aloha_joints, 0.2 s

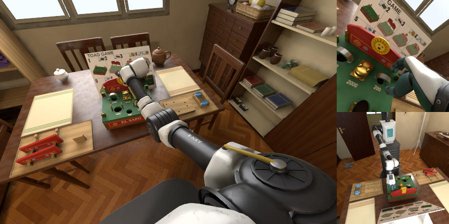R joints 56 -4 47 -13 -63 17, 723 -216 156, 4 0 -100, 97 -23 4, 52, tips 15 14 124, 24 80 126, 6 80 125, -10 40 65, -21 40 59. Torso joints 347. Base. Head -30 48. Camera 79 -41 684, 55 -33 -77, -50 -87 2
[0.980, -0.066, 0.821, -0.230, -1.107, 0.303, 0.54, 0.015, 0.014, 0.124, 0.024, 0.080, 0.126, 0.006, 0.080, 0.125, -0.010, 0.040, 0.065, -0.021, 0.040, 0.059, 0.347, 0.000, 0.000, 0.000, -0.523, 0.840]

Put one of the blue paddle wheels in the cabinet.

[0.881, 0.016, 1.055, -0.129, -1.235, 0.219, 0.56, 0.015, 0.013, 0.124, 0.023, 0.080, 0.125, 0.006, 0.081, 0.125, -0.010, 0.040, 0.065, -0.021, 0.040, 0.059, 0.347, 0.000, 0.000, 0.000, -0.521, 0.840]
